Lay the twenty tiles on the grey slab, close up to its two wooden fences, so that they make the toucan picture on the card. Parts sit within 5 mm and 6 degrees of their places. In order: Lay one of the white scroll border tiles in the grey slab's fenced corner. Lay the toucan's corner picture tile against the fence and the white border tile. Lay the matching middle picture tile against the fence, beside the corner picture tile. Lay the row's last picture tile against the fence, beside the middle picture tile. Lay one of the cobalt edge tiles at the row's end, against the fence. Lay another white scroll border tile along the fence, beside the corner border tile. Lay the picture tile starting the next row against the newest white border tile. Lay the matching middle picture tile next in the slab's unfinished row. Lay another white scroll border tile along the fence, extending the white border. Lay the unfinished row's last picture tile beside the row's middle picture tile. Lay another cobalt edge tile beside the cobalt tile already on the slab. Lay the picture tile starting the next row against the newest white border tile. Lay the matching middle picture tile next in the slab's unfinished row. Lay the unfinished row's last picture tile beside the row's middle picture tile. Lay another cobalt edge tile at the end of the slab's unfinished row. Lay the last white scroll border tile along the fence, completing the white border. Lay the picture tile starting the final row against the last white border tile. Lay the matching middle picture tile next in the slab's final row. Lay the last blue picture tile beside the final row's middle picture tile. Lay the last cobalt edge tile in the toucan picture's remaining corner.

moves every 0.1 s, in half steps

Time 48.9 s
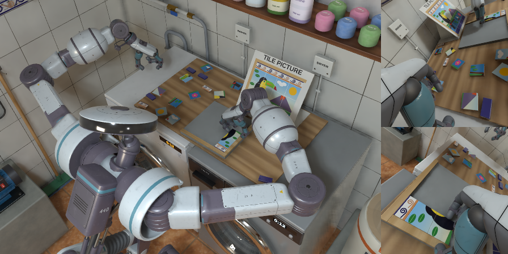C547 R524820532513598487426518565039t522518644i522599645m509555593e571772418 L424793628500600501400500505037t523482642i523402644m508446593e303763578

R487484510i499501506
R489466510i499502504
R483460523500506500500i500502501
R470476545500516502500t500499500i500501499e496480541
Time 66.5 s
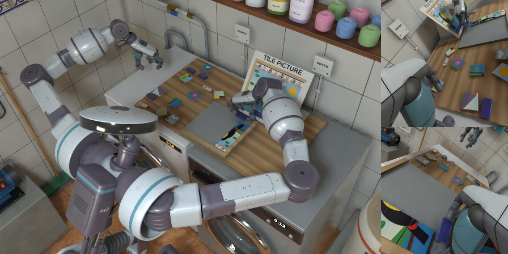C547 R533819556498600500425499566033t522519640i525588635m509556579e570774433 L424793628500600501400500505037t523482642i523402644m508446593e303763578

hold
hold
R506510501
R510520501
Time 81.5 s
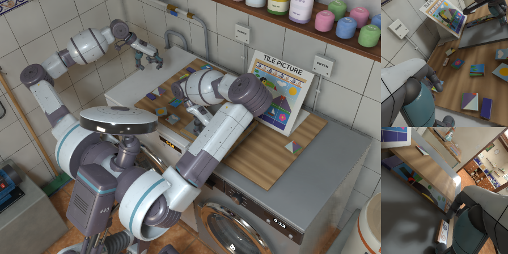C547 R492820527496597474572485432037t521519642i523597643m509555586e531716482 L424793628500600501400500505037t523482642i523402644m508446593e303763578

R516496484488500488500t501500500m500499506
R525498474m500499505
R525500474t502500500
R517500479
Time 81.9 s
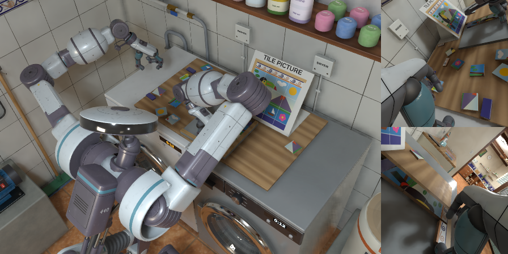C547 R496820522499596471571480433037t522519642i523597643m509554592e530714481 L424793628500600501400500505037t523482642i523402644m508446593e303763578

R510500486
R507500493
R503502495
hold
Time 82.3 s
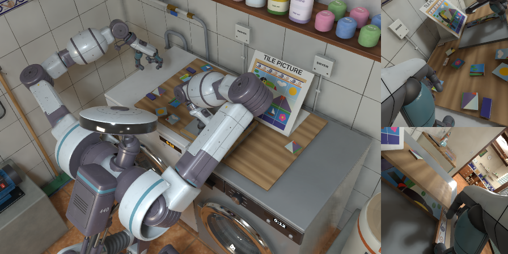C547 R497820521499596471572480433038t523518642i523597643m509554592e532714479 L424793628500600501400500505037t523482642i523402644m508446593e303763578

hold
hold
hold
R496498503 L517508504500492500500t499503506i499497506
R489490508t499502500 L534516511500484500500t499501505
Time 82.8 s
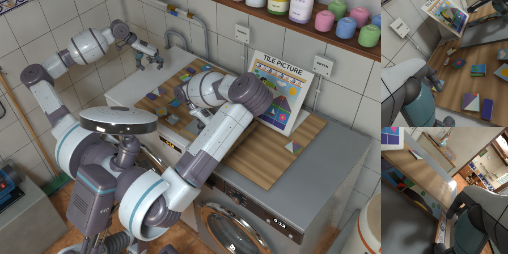C547 R497820521499596471571480433038t523518642i523597643m509554592e532714479 L425793628500600501400500503039t522483644i522401646m508446593e303763578

R487474510 L559528518500474500500i499498504
R495458507500498500500t499500500 L574536526500466500500
R523458493502494500500t501499500m500500501 L589544527502460500500
R555468476504488499500t501499500 L593546531502456498500t500501500e559480534
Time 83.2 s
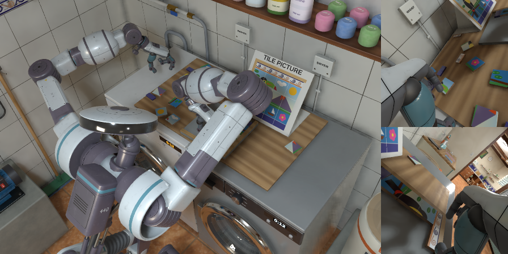C547 R498812522501596472573480435037t522518642i523597643m509554593e531710477 L441801634499600500402499478040t522483647i521399650m508446593e311761584

R587476461506480501500 L599550530502456498500t500502501
R606476452508474501500e555476393 L600546532504456497500t500502501
R616478447508474501500e559482378 L591546529504458499500
R615482445508474501500e558490370 L581538527504462497500
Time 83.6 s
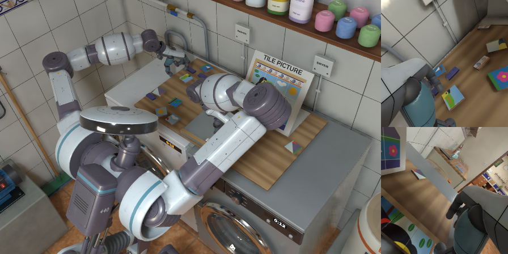C547 R519808512503597477583485447037t523518642i523597643m509554593e541706457 L460810640499600500413500451042t522485648i521399650m508446593e326757591

R615486445508474501500e559502364 L561530519504472497500
R616486447510472501500e552508359 L542524514504480499500
R617486445508472501500e547514352 L521510507
R617482445508472501500e540520347 L507504503502496500500
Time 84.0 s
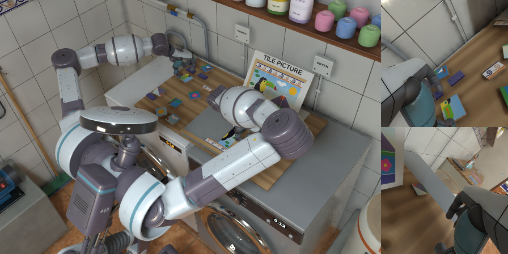C547 R542806502505598483592489463037t523518642i523597643m509554593e552707429 L467814642500600501420500441042t522485648i521399650m508446593e335756594

R617480445508474501500e536536345
R618478447510474501500e535558339
R619480444508474501500e533582338
R619482444508474503500e526596343
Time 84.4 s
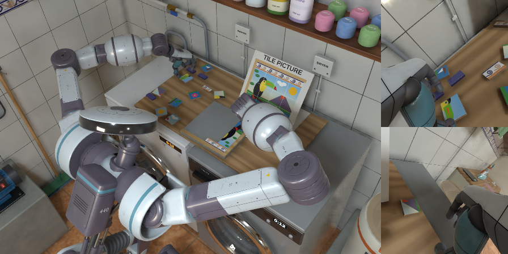C547 R562802493505599489597493478037t523518642i523597643m509554593e559718398 L467814642500600502420501441042t522485648i521399650m508446593e335756594

R616482447508474503500e521618353
R614480449508474503500e515634366
R616482447507474503500e505636382
R620482446507476503500e495624398
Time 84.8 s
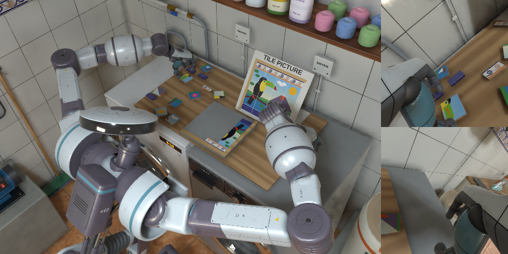C547 R587798481502600495600497498037t523518642i523597643m509554593e562742372 L467814642500600502420501441042t522485648i521399650m508446593e335756594

R612484447507478503500e488600415
R600484453507478503500e485572436
R578488464507482503500e485544454
R555490476504488501500
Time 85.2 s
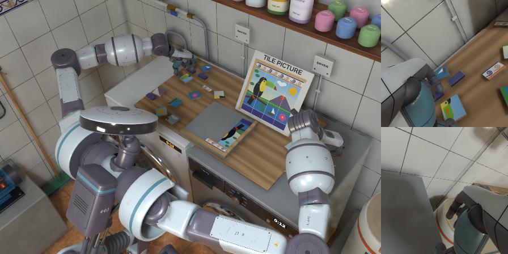C547 R605795473500600499599500511037t523518642i523597643m509554593e559757358 L467814642500600502420501441042t522485648i521399650m508446593e335756594

R529496488
R512498496
hold
hold
hold
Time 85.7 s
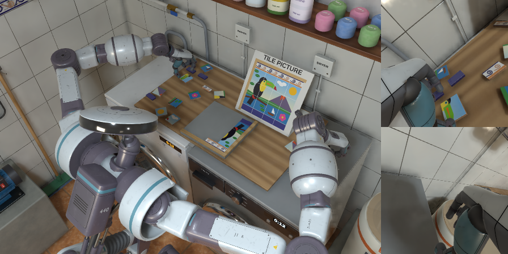C547 R608794472500600500599500512037t523518642i523597643m509554593e558758357 L467814642500600502420501441042t522485648i521399650m508446593e335756594

L500514498500498498500
L499528496
L498536498
L500532500
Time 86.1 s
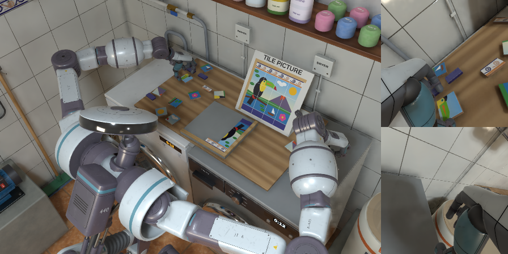C547 R608795472500600500599500512037t523518642i523597643m509554593e558758357 L467819642501600501420501440042t522485648i521399650m508446593e334757594

L500526500
L500520498
L500512498
hold
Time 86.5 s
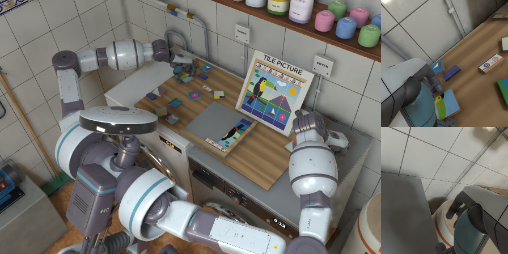C547 R608794472500600500599500512037t523518642i523597643m509554593e559758357 L467822642501600502420502440042t521485648i521399650m508446593e335759594

R500500500 Lt499500500
Lt499501500
hold
L498512500t501497494i501503494
L498522500t502495491i501505492
L500532502t502494491i501504492
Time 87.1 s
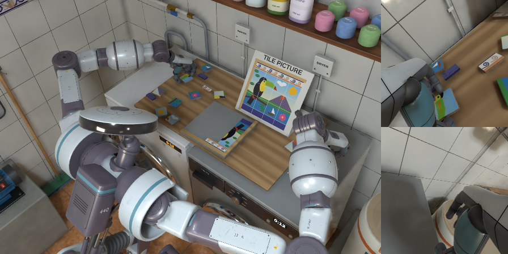C547 R608794472500600500599500512037t523518642i523597643m509554593e558758357 L467823641500600501420501440039t521483645i522402646m508446593e335759595

L502532502t502495492i502504492
L502532502t502495494i500499502
L500532500t502495496
L500530500t500498502i500503500m500500499
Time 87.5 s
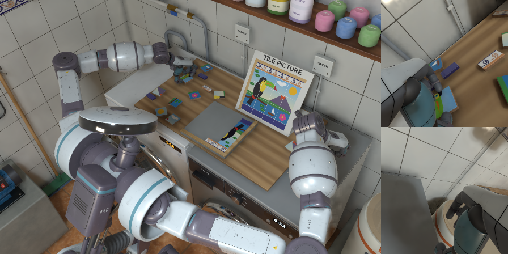C547 R607794471500600500599500512037t523518642i523597643m509554593e558758357 L467825642502600502420503440030t524477635i524407639m508446593e334760595

Lt500492501i501509497m500500497
L500532500497500505500t501485499i503516495m500501496
Lt501483498i503518495m500500496
Lt502483497i503517494m500500496
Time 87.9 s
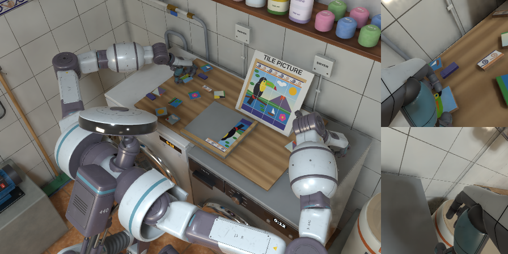C547 R607794471500600500599500512037t523518642i523597643m509554593e558758357 L467826641502600502421503439030t523477635i524408637m508446589e334761595

L500526502t502484497i503515495m500500496
L500510502t502487498i502512496m500500496e502492502
L500492502t501488499i501510497m500500496
L500478502t501490499i501509498m500500496
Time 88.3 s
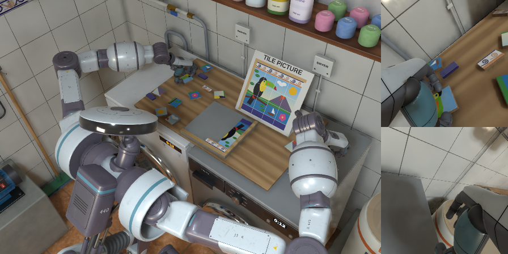C547 R608795472500600500599500512037t523518642i523597643m509554593e559759357 L467826641501600501420501439030t524477635i525408636m508446584e335759595

L500468500t501492499i501507498m500500496
L500460498i501506499
L501456494m500499498
L508460473500510500500m500498498
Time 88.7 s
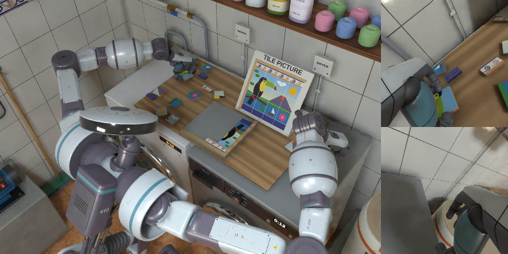C547 R608794472500600500599500512037t523518642i523597643m509554593e559759357 L467819641501600501420502440030t524477636i524407637m508446580e334758594

L518468443500522500500e500488498
L527474411500534500500e500486498
L535476392500540500500e502490500
L537478381498544500500e510492503
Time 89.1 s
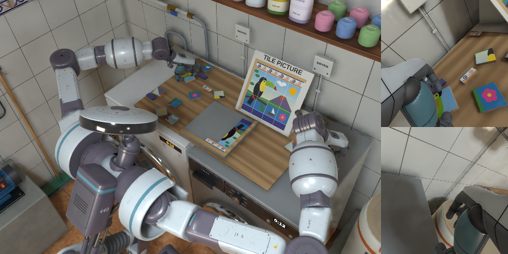C547 R608794472500600500599500512037t523518642i523597643m509554593e558758357 L472813626501600502410502457031t524477636i524407637m508444579e334756594

L537484379498546500500e519496505
L539486381498546500500e523492507
L539490379498546500500e527490508
L539492377498546500500
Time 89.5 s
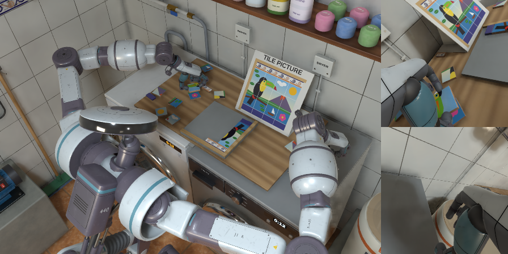C547 R608794472500600500599500512037t523518642i523597643m509554593e559758357 L478810605501600502401501483031t524477636i524407637m508444579e338754595

L539496377498546500500
L539502377496544501500
L539504379496544501500e559496514
L539510377498546500500e563492513
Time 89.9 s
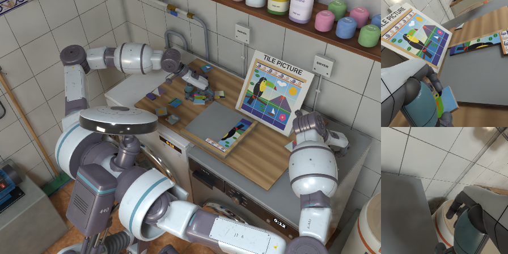C547 R608794472500600500599500512037t523518642i523597643m509554593e558758357 L486810577501600501402501517031t524477636i524407637m508444579e347754598

L539510377498546500500e573496514
L539514377498546500500t499493499i501507498e581502513
L537514381498544500500e583504512
L532524388498542500500e584510510
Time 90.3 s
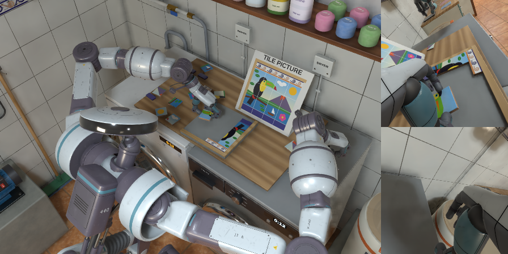C547 R608795472500600499599500512037t523518642i523597643m509554593e559759357 L493813553501600501412500547031t523477636i524408637m508444579e362753600

L532520400498538500500e580510507
L523518424498528500500e561510505
Re500502498 L517506449498518500500
L506502475498510500500
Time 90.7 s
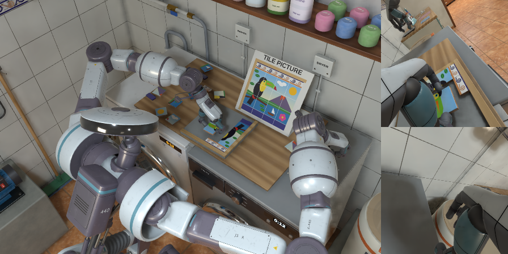C547 R608795472500600500599500512037t523518642i523597643m509554593e559759357 L498816538501600501423500563031t523477636i524408637m508444578e376754601

L503496492
hold
hold
hold
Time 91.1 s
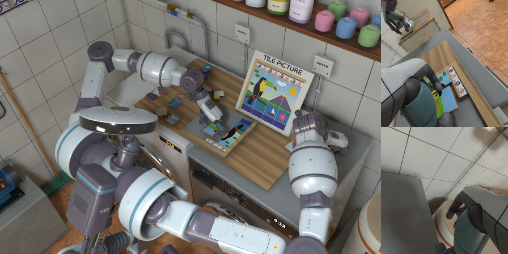C547 R608794472500600500599500512037t523518642i523597643m509554593e559759357 L498816536501600500425500566031t523477636i524408637m508444578e377753601

L502514500500498500500
L502528502500496500500
L500532500500496500500
L500524500
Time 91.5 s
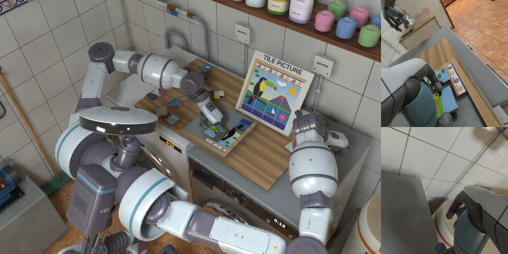C547 R608794472500600500599500512037t523518642i523597643m509554593e559759357 L498820536500600500423500564031t523477636i524408637m508444578e377755601

L497514496
L495510493
L495508493
L495508495t502492498
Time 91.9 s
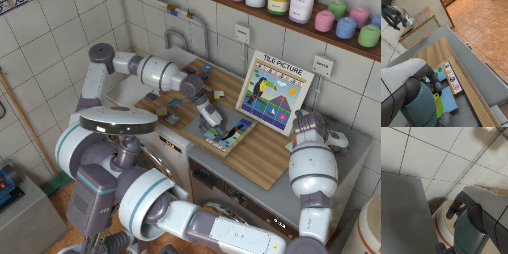C547 R608794472500600500599500512037t523518642i523597643m509554593e559759357 L498823535501600500423500564031t523477636i524408637m508444578e377757601

L498506498
hold
hold
Lt500496499i500504499
L500502498t499500500i500501500
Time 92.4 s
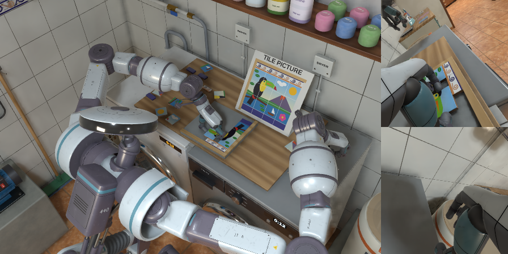C547 R608794472500600500599500512037t523518642i523597643m509554593e559759357 L498823535501600500423501564031t523477635i524407636m508444578e376757601

L500496498t500501501i500500501
L500490498t499501502i500499502
L500488502i500499503
L503488504500500498500t500501503i499499503
